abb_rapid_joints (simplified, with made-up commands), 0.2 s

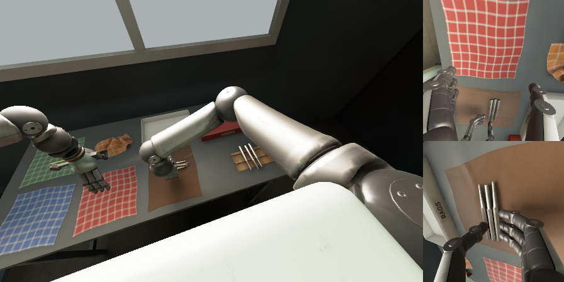R joints 81 -4 -113 91 -71 -34 11, 484 76 882, 41 0 -91, -91 8 -41, 19, tips 0 -19 145, 23 19 147, 0 17 147, -23 17 146. L joints 110 54 -126 106 -67 5 -41, 498 341 986, 1 0 -100, 100 0 1, 126, tips 0 76 145, 23 -74 147, 0 -74 147, -23 -74 147. Torso joints 831. Base. Head -18 54. Camera 125 -19 1548, 56 -18 -81, -31 -95 0
T_ROB_R: MoveAbsJ [81.1,-4.2,-112.6,91.5,-71.0,-33.8,11.4], v10, fine, tool0;
T_ROB_R: g_MoveTo 18.6;
T_ROB_R: Set_thumb [0.0,-19.0,145.2];
T_ROB_R: Set_index [23.0,19.0,147.4];
T_ROB_R: Set_middle [0.0,17.3,146.7];
T_ROB_R: Set_ring [-23.0,17.2,146.3];
T_ROB_L: MoveAbsJ [109.5,54.2,-126.3,106.1,-67.3,4.8,-40.6], v10, fine, tool0;
T_ROB_L: g_MoveTo 126.1;
T_ROB_L: Set_thumb [0.0,75.7,144.9];
T_ROB_L: Set_index [23.0,-74.0,146.6];
T_ROB_L: Set_middle [0.0,-74.0,146.6];
T_ROB_L: Set_ring [-23.0,-74.0,146.6];
Set_torso [831.0];
Set_base [0.0,0.0,0.0];
Set_head [-18.1,53.9];

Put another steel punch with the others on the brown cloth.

T_ROB_R: MoveAbsJ [81.4,3.0,-110.8,97.5,-72.5,-33.2,17.2], v300, fine, tool0;
T_ROB_R: g_MoveTo 18.4;
T_ROB_R: Set_thumb [0.0,-18.9,145.3];
T_ROB_R: Set_index [23.0,18.3,147.3];
T_ROB_R: Set_middle [0.0,17.1,146.7];
T_ROB_R: Set_ring [-23.0,17.1,146.4];
T_ROB_L: MoveAbsJ [109.5,54.2,-126.3,106.1,-67.3,4.8,-40.5], v10, fine, tool0;
Set_base [0.1,0.1,0.0];
